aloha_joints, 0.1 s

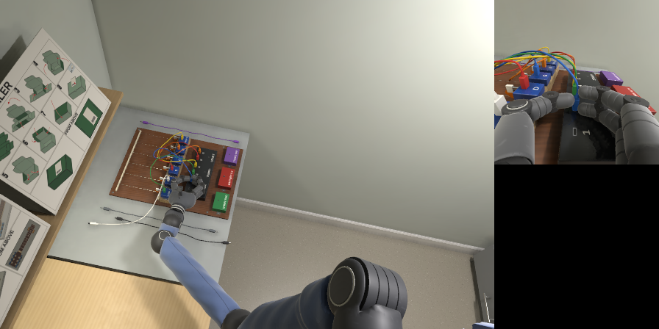R joints 20 -4 44 73 54 3 80, 593 -833 61, -8 -97 -22, -99 6 8, 5, tips 0 -15 158, 15 12 159, -15 13 159. Torso joints 934. Base. Camera 391 41 1557, -1 -56 -83, -98 -16 12
[0.348, -0.066, 0.761, 1.273, 0.951, 0.058, 1.389, 0.03, 0.000, -0.015, 0.158, 0.015, 0.012, 0.159, -0.015, 0.013, 0.159, 0.934, 0.000, 0.000, 0.000]

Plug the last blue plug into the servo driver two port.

[0.348, -0.066, 0.760, 1.272, 0.952, 0.062, 1.388, 0.12, 0.000, -0.021, 0.158, 0.015, 0.021, 0.160, -0.015, 0.020, 0.160, 0.934, 0.000, 0.000, 0.000]
